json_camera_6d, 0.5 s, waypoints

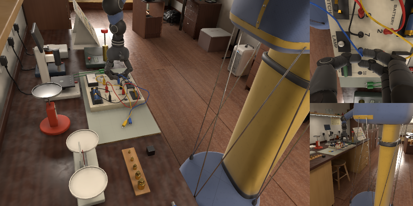R -193 -132 1164, -9 82 57, -94 11 -31, 0, tips 0 -11 156, 15 12 158, -15 2 157. Base. Camera 1431, 9 -80 -59
{"arm": {"position": [-0.193, -0.132, 1.164], "rotation": [0.317, 0.566, -0.761, -0.944, 0.112, -0.310], "gripper": 0.000, "thumb": [0.000, -0.011, 0.156], "index": [0.015, 0.012, 0.158], "middle": [-0.015, 0.002, 0.157]}, "base": [0.000, 0.000, 0.000]}

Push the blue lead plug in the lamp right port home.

{"arm": {"position": [-0.189, -0.128, 1.172], "rotation": [0.315, 0.572, -0.758, -0.945, 0.114, -0.306], "gripper": 0.000, "thumb": [0.000, 0.001, 0.150], "index": [0.015, -0.003, 0.154], "middle": [-0.015, -0.002, 0.154]}, "base": [0.000, 0.000, 0.000]}
